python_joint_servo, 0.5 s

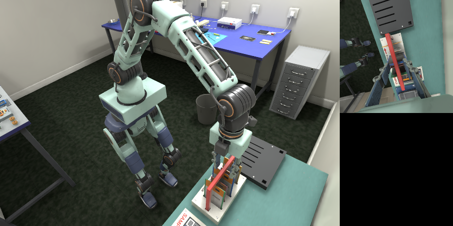R joints -5 36 -11 88 8 57 79, 578 -31 170, 0 0 -100, 100 5 0, 45. Torso joints 407. Base. Camera 733 -361 746, -57 47 -67, 71 70 -10
arm.servo_j([-0.082, 0.620, -0.198, 1.531, 0.132, 0.999, 1.374])
arm.gripper.move(0.045)
torso.move(0.407)
base.move(0.000, 0.000, 0.000)

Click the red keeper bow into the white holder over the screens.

arm.servo_j([-0.086, 0.596, -0.202, 1.516, 0.127, 1.039, 1.378])
